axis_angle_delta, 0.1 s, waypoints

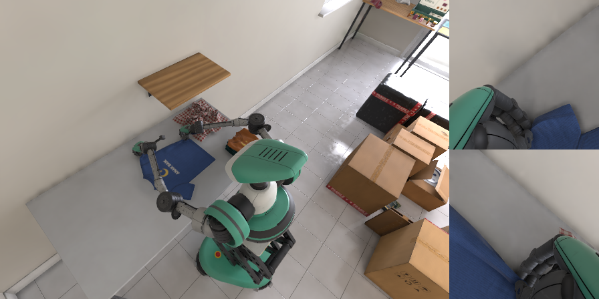R 679 -109 14, 1 1 -100, 100 2 1, 0, tips 17 46 120, 20 60 125, 4 58 124, -13 56 122, -28 58 109. L 759 146 15, 2 0 -100, -100 -1 -2, 0, tips 16 -48 119, 20 -61 124, 4 -57 123, -13 -57 122, -28 -58 109. Base. Camera -54 508 1225, 33 -50 -80, -73 -67 11

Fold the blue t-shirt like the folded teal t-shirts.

right position: -0.1 -0.1 -0.6; rotation: -0.25 0.86 0.44 0.7; thumb: 0.2 2.0 -1.1; index: 0.0 -1.9 -0.7; middle: 0.0 -0.7 -0.2; ring: 0.0 -0.1 0.0; little: 0.0 -0.1 0.0
left position: -0.1 0.1 -0.6; rotation: 0.33 0.87 -0.37 1.1; thumb: 0.2 -1.8 -1.0; index: 0.0 1.8 -0.7; middle: 0.0 0.5 -0.2; ring: 0.0 0.1 0.0; little: 0.0 0.0 0.0
base: 0.0 -0.1 0.0
